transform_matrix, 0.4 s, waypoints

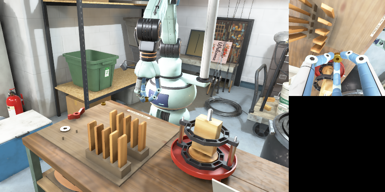R 514 210 222, -1 0 -100, -100 10 1, 18, tips 0 -16 146, 16 9 146, -14 8 146. Base. Camera 1121 646 549, -74 -54 -39, -60 80 4
matrix: -0.097 -0.995 -0.007 0.514 -0.995 0.097 -0.005 0.210 0.005 0.006 -1.000 0.222; gripper: 0.018; thumb: 0.000 -0.016 0.146; index: 0.016 0.009 0.146; middle: -0.014 0.008 0.146
base: 0.000 0.000 0.000

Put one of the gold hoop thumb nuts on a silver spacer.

matrix: 0.179 -0.984 -0.004 0.480 -0.984 -0.179 -0.003 0.311 0.003 0.005 -1.000 0.223; gripper: 0.003; thumb: 0.000 -0.002 0.140; index: -0.002 -0.003 0.135; middle: 0.004 -0.001 0.136
